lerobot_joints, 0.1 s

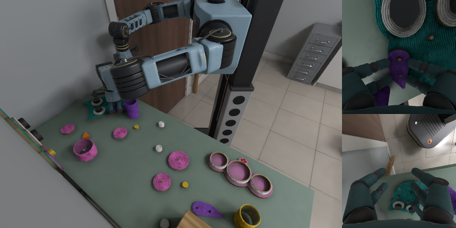R joints 74 27 -81 99 -104 94 116, 452 -62 101, 0 0 -100, -69 72 0, 51, tips 19 -34 131, 19 33 131, -19 33 131, -19 -33 131. L joints 86 31 -111 90 -93 68 -16, 484 125 9, 0 0 -100, 23 -97 0, 29, tips 18 22 108, 19 -23 109, -19 -20 109, -19 19 109. Torso joints 666. Base. Camera 208 746 618, 1 -70 -72, -100 -1 -1
{"right_j1.pos": 74.3, "right_j2.pos": 27.4, "right_j3.pos": -80.9, "right_j4.pos": 98.7, "right_j5.pos": -103.8, "right_j6.pos": 93.9, "right_j7.pos": 115.8, "right_grip.pos": 45, "right_thumb_x.pos": 18.9, "right_thumb_y.pos": -33.6, "right_thumb_z.pos": 131.2, "right_index_x.pos": 18.6, "right_index_y.pos": 33.4, "right_index_z.pos": 131.0, "right_middle_x.pos": -18.6, "right_middle_y.pos": 33.4, "right_middle_z.pos": 131.1, "right_ring_x.pos": -18.6, "right_ring_y.pos": -33.5, "right_ring_z.pos": 131.4, "left_j1.pos": 86.4, "left_j2.pos": 30.7, "left_j3.pos": -110.7, "left_j4.pos": 89.8, "left_j5.pos": -93.4, "left_j6.pos": 67.6, "left_j7.pos": -16.4, "left_grip.pos": 26, "left_thumb_x.pos": 18.4, "left_thumb_y.pos": 21.9, "left_thumb_z.pos": 108.3, "left_index_x.pos": 18.6, "left_index_y.pos": -22.9, "left_index_z.pos": 108.7, "left_middle_x.pos": -18.6, "left_middle_y.pos": -20.3, "left_middle_z.pos": 108.9, "left_ring_x.pos": -18.6, "left_ring_y.pos": 19.5, "left_ring_z.pos": 108.7, "t1.pos": 666.2, "forward.pos": 0.0, "left.pos": 0.0, "turn_left.pos": 0.0}

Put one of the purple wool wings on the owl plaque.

{"right_j1.pos": 74.3, "right_j2.pos": 27.3, "right_j3.pos": -80.9, "right_j4.pos": 98.6, "right_j5.pos": -103.8, "right_j6.pos": 93.9, "right_j7.pos": 115.8, "right_grip.pos": 45, "right_thumb_x.pos": 18.9, "right_thumb_y.pos": -33.4, "right_thumb_z.pos": 131.1, "right_index_x.pos": 18.6, "right_index_y.pos": 33.1, "right_index_z.pos": 131.0, "right_middle_x.pos": -18.6, "right_middle_y.pos": 33.0, "right_middle_z.pos": 131.0, "right_ring_x.pos": -18.6, "right_ring_y.pos": -33.1, "right_ring_z.pos": 131.3, "left_j1.pos": 86.4, "left_j2.pos": 30.7, "left_j3.pos": -110.7, "left_j4.pos": 89.9, "left_j5.pos": -93.4, "left_j6.pos": 67.5, "left_j7.pos": -16.3, "left_grip.pos": 24, "left_thumb_x.pos": 18.3, "left_thumb_y.pos": 20.3, "left_thumb_z.pos": 108.1, "left_index_x.pos": 18.6, "left_index_y.pos": -22.4, "left_index_z.pos": 108.2, "left_middle_x.pos": -18.6, "left_middle_y.pos": -18.8, "left_middle_z.pos": 108.9, "left_ring_x.pos": -18.6, "left_ring_y.pos": 18.5, "left_ring_z.pos": 108.7, "t1.pos": 666.1, "forward.pos": -0.1, "left.pos": 0.0, "turn_left.pos": 0.0}
